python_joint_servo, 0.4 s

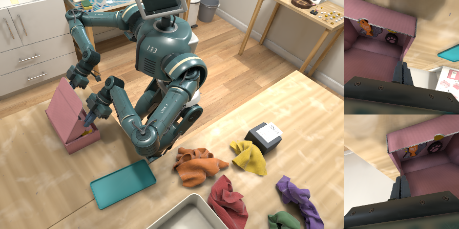R joints 81 40 -92 128 -144 83 87, 468 -99 138, 69 7 -72, -9 100 2, 2. L joints 81 34 -93 130 -145 98 103, 444 106 138, 69 9 -72, -15 99 -2, 2. Torso joints 347. Base. Camera 530 787 985, -39 -51 -76, -86 51 10
right.servo_j([1.407, 0.700, -1.605, 2.239, -2.519, 1.455, 1.519])
right.gripper.move(0.002)
left.servo_j([1.411, 0.601, -1.627, 2.276, -2.522, 1.715, 1.791])
left.gripper.move(0.002)
torso.move(0.347)
base.move(0.000, 0.000, 0.000)

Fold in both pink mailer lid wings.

right.servo_j([1.404, 0.699, -1.607, 2.239, -2.532, 1.460, 1.528])
right.gripper.move(0.026)
left.servo_j([1.408, 0.606, -1.625, 2.276, -2.521, 1.711, 1.794])
left.gripper.move(0.000)
